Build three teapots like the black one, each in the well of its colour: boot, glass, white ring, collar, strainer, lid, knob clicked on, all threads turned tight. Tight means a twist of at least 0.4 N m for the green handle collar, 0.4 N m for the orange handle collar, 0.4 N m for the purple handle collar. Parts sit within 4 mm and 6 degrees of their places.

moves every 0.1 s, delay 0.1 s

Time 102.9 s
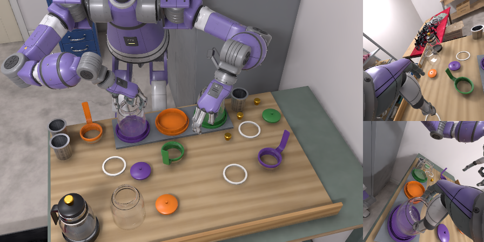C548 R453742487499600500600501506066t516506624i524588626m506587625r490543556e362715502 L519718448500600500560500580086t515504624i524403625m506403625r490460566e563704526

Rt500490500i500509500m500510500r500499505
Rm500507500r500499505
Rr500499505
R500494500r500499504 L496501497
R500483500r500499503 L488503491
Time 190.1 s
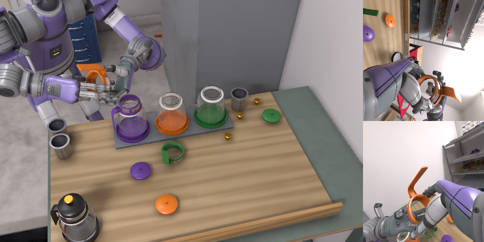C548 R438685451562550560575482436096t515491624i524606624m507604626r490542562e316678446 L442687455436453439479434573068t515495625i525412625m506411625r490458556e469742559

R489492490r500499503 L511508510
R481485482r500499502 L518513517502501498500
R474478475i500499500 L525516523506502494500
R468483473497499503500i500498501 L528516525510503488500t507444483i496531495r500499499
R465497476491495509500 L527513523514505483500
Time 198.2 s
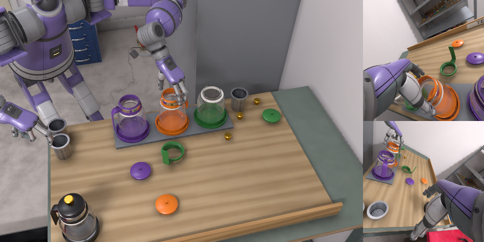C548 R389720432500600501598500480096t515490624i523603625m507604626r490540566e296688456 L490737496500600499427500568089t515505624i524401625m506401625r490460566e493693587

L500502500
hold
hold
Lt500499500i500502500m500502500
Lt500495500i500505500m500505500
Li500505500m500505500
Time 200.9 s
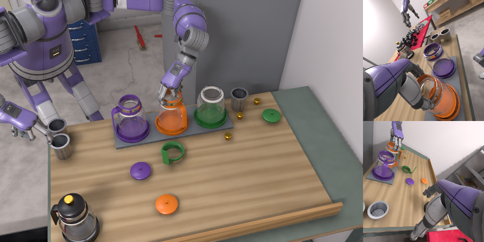C548 R389719433500600501598500480096t515490624i523603625m507604626r490540566e296688456 L491739496501600499575500566068t516494625i524411625m506410625r490458556e493698580

L501514500501544500500e492501454
L502514500501543500500
L502514500501543500500
L501514500502536500500
L501514500502526500500e490498476
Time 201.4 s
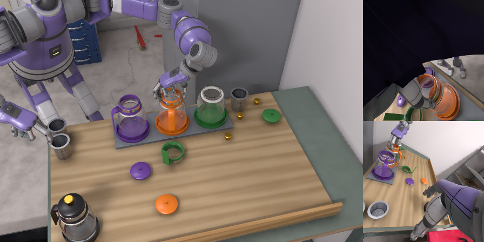C548 R389719432500600501598500480096t515490624i523603625m507604626r490540566e296688456 L491739496500600498600500492068t520494625i523410625m505411625r490458556e488696557

L501513501501518500500e494497485
L502513501501513500500t498444482r500499500e495499490
L502513501501508500500e497502494
Le499504497
hold
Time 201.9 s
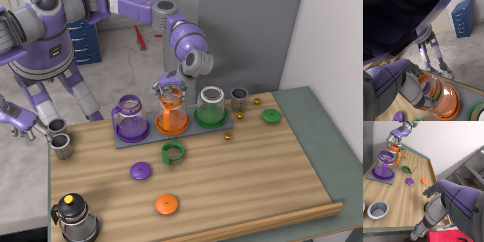C548 R389719432500600501598500480096t515490624i523603625m507604626r490540566e296687456 L491739495500600499593499463068t525494624i522410625m505412624r490457556e485693549

hold
L502507502501495500500t496447484i500531496m501526494
L502501502501489500500t495454489i500527497m501522496r500500499
L502501502501492501500t495462493i500522498m501518497
L501501501t498471496i500517499m501515498r500499499
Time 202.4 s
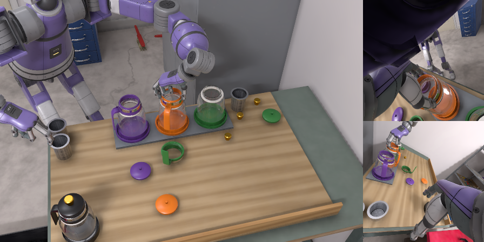C548 R389719432500600501598500480096t515490624i523603625m507604626r490540566e296687456 L491739496500600500596499473068t520494625i523410625m505411625r490457555e486693551

L500500500t500479499i500513500m501511499
L500500500500500500500t501482499i499510500m501509499
Lt502484500i499509501m500507500r500501500
Lt503485500i499508500m500506500
Lt503486500i499508500r500501501
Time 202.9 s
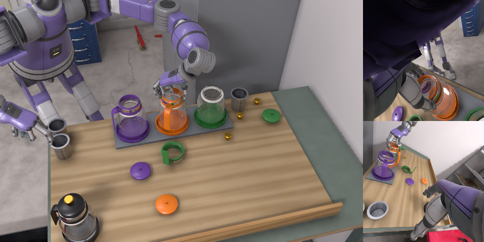C548 R389719432500600501598500480096t515490624i523603625m507604626r490540566e296687456 L491739496500600500596500473070t520496624i523411625m505411625r490456555e486693552

Lt502487500i499508500
L500500500500499500500t501488500i499507500m500505499
L500500500500493500500t500489500
L500500500500487500500
L499500499500484500500
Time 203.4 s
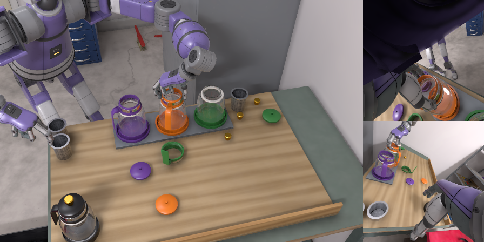C548 R389719432500600501598500480096t515490624i523603625m507604626r490540566e296687456 L491739496500600500598500480071t521497624i523411625m505411625r490457556e487693553

L499500499500484500500
L500500500500484500500i499506500m500504500e506499515
L500500500500485501500t500489500
L500500500500491501500
hold
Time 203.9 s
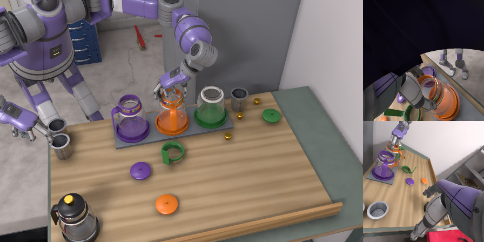C548 R389719432500600501598500480096t515490624i523603625m507604626r490540566e296688456 L491739496500600500600500509071t521496624i522411625m505411625r490457556e490694560

hold
Rm500499500 Lt500492500i500505500m500504500
Lt500497500i500502500m500501500
Lt500501500i500499500m500499500
Lt500501500i500499500m500498500
Lt500502500i500498500m500498500
Lt500502500i500497500m500497500
Lt499505500i500494500m500495500r500501502
Lt497506500i500493500m501494500r500501505
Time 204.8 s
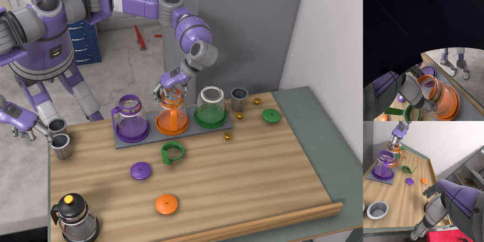C548 R389719432500600501598500480096t515490624i523603625m507603626r490540566e296688456 L491739496500600500600500510078t521500624i523407625m505407625r490457556e490694561

Lt496504500i501496500m501495500r500501505
Lt496502500r500501506
R502501500 L500498500m501499500r500501505
R510502503500501500500 L500489500500499500500r500501504
R521505506500502500500 L502479501500497500500
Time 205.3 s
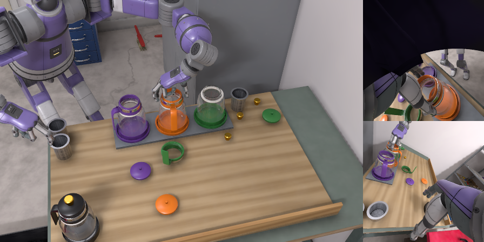C548 R390720432500600501598500479096t515490624i523603625m507603626r490540566e296688456 L491738495500600500600500510089t516505624i524401625m506402625r490459564e490694561

R534507509499502500500 L509472502500489500500
R543509511499503500500e531486482 L517470503500479500500
R547509513500504499500 L522474504500474500500
R548509513500505499500 L523480505500473500500e504488521
R549511513500505500500 L523484504500473500500
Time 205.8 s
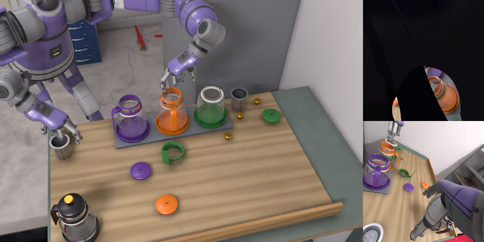C548 R408723437500600500597500475096t515490624i523603625m507603626r490540566e310682448 L497725497500600500593500536089t516505624i524401625m506402625r490460566e491688567

R548510513500505500500 L521486504500473500500
R548510513500505499500 L520486504500472500500
R549510513499505499500e551493493 L520485504500472499500
R549510513499506500500e554492497 L520486503499473499500
R548510513500506500500e554495501 L521487504499473500500
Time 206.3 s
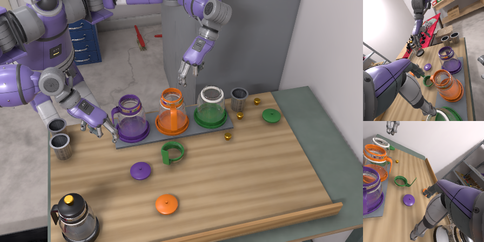C548 R438729445500600500593500464096t515490624i523603625m507603626r490540566e338677441 L510715499500600500558500581089t516505624i524401625m506402625r490460566e493684578

R548510513500505499500 L521486504500472500500
R549510513499505499500 L521484504500472500500e499490514
R548510512499505499500 L522484504500473500500e498489512
R549510513500505499500 L525484504500473500500e497487509
R549511513500505500500 L524485504500476500500e498490504
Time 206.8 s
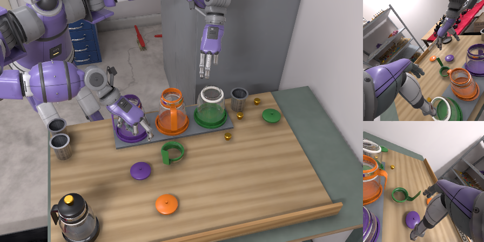C548 R464735452500600500589500455096t515490624i523603625m507603626r490540566e367676444 L522707501500600500510500600089t516505624i524401625m506402625r490460566e492680586

R549511513500505500500 L521485504500480499500
R546511512499504499500 L512491503500488499500
R541515510499504499500 L504497501
R528517506
R516518503e517510512
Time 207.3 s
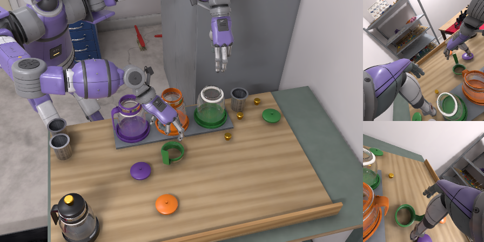C548 R489742459500600500585500448096t515490624i523603625m507603626r490540566e392683456 L529702503500600500485500599089t516505624i524401625m506402625r490460566e492676587

R506512500500501499500
hold
hold
hold
R500510500
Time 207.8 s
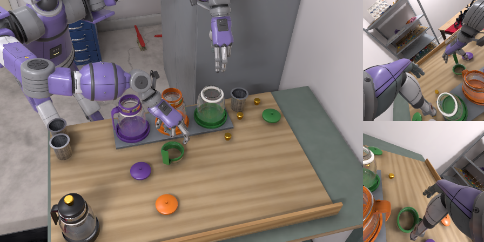C548 R491746459501600500585500447096t515490624i523603625m507603626r490540566e397685459 L529702503500600500485500599089t516505624i524401625m506402625r490460566e492676587

R500522500
R499534501500500501500
R499540501
R500537500e503519504
R500533500e504516505
